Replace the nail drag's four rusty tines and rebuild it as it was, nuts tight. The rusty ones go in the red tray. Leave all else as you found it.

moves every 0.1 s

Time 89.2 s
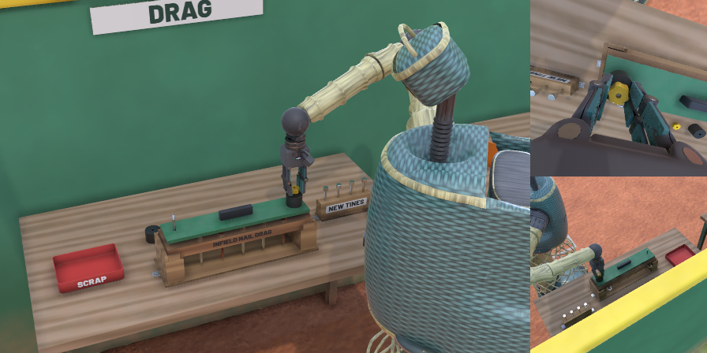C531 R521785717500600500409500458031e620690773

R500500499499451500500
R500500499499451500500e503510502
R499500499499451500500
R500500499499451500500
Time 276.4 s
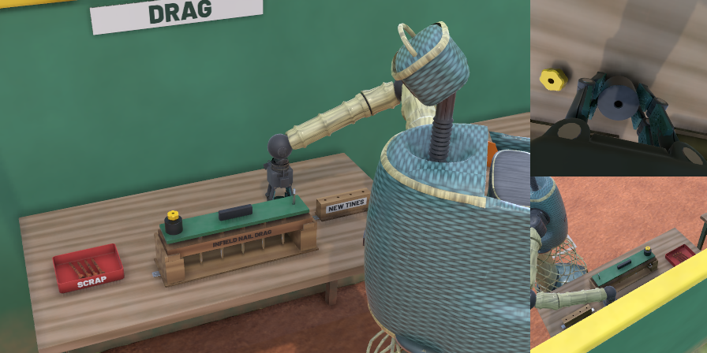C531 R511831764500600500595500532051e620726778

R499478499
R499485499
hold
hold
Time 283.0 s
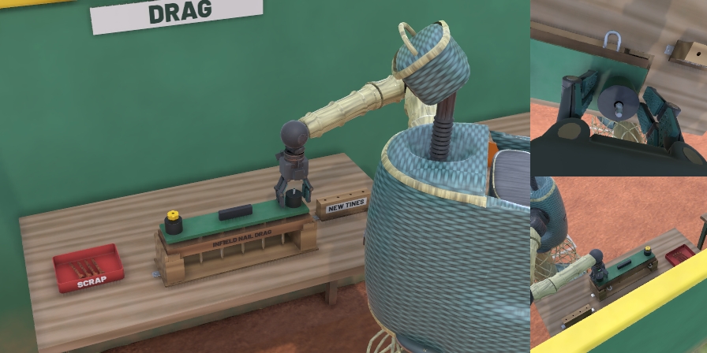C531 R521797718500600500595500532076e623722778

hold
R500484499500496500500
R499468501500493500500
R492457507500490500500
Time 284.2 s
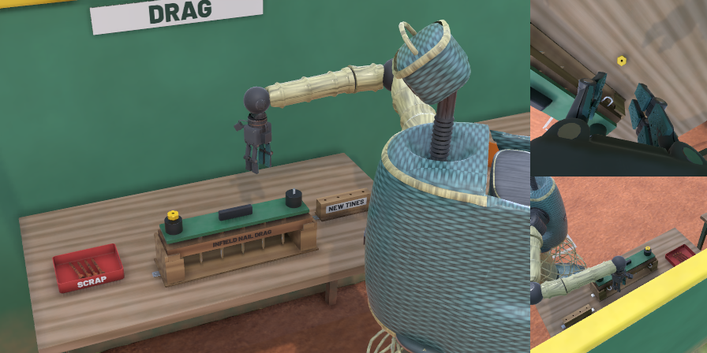C531 R491784751501600499566500575049e608716778

R482554520501484501500e483511500
R491560510501485501500e486514500
R497561503501487501500e489513500
R499558500501488501500e490513500
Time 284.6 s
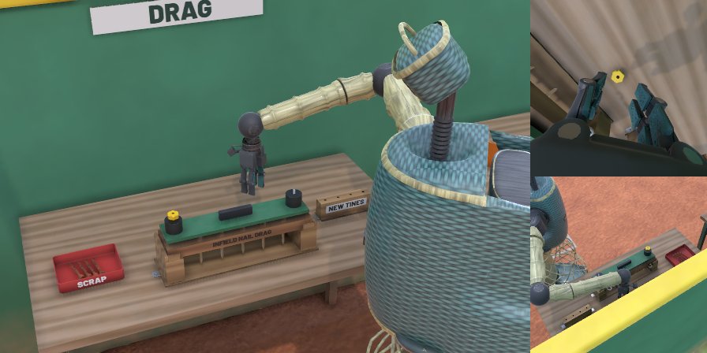C531 R487810755501600500548500587049e601721778

R501553500500489501500
R501538500500493501500
R501522499500496501500
R501510499
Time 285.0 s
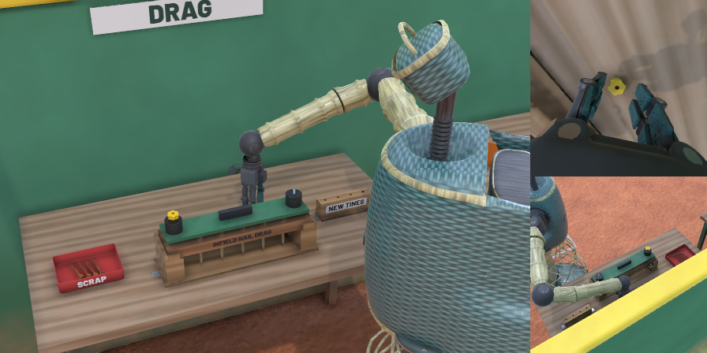C531 R488825755500600500539500592050e597724778

R501504499
R500501499
R500501499
hold
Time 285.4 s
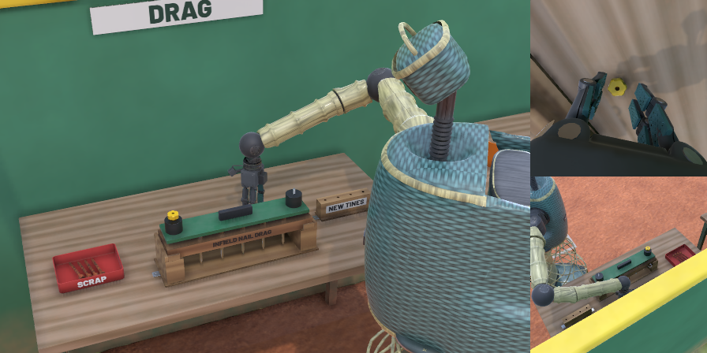C531 R488826755500600500540500592050e597725778

R500499499500499500500
hold
hold
R501509499
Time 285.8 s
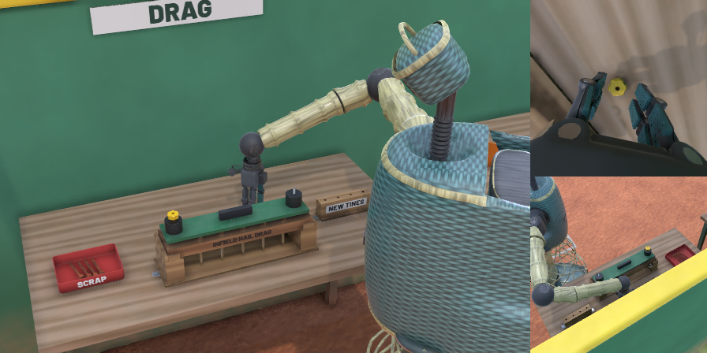C531 R488826755500600500539500592050e597725778

R501517498
R501518498
R500515498
R500510499
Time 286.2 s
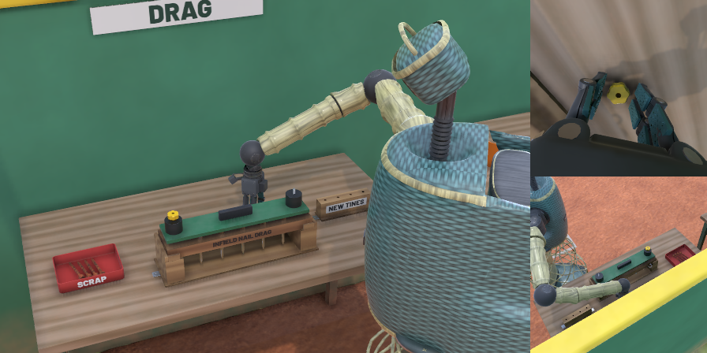C531 R488834754500600499539500592050e595726778

R500504499
R500501500
hold
hold
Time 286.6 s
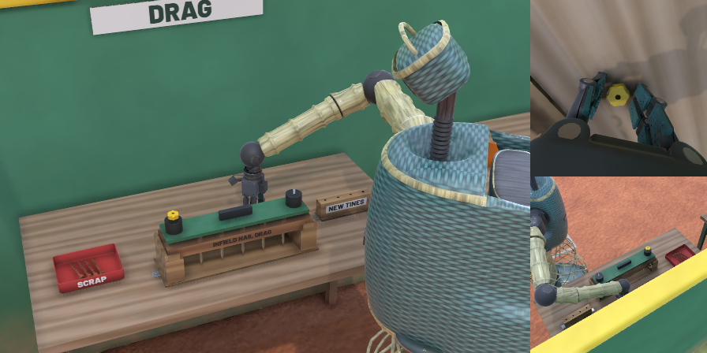C531 R488834755500600500539500592050e594726778

R500499499501500500460
R500499499501500500460
R500499499500500500460
R500500499500500500490
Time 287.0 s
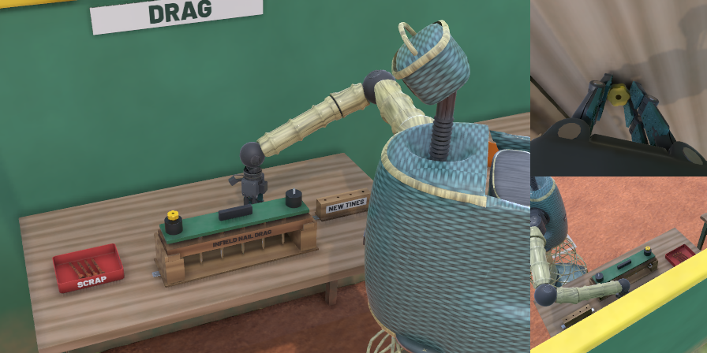C531 R488834754500600500539500592031e594726778

R500500500500500500490
R500499500500500500490
hold
hold
R500492499500499500500e504502500
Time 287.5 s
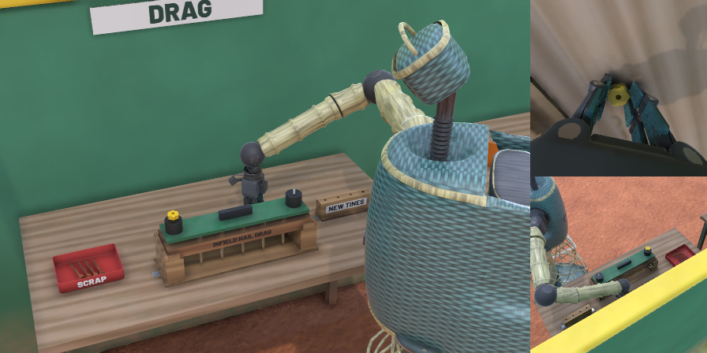C531 R488834755500600500539500592031e594726778

R500482499500498500500
R501467499500496500500
R500453499500493500500
R500444499500492500500
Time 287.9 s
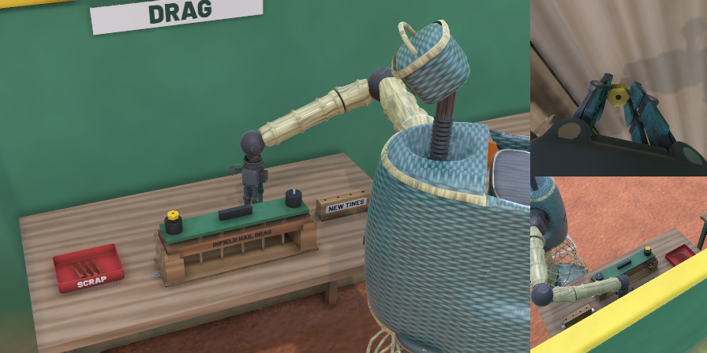C531 R488821755500600500533500595031e599723778

R500440499500491499500e514488501
R500439499500491499500e510489500
R501439498500491499500e509488500
R507441491500490499500e511490500
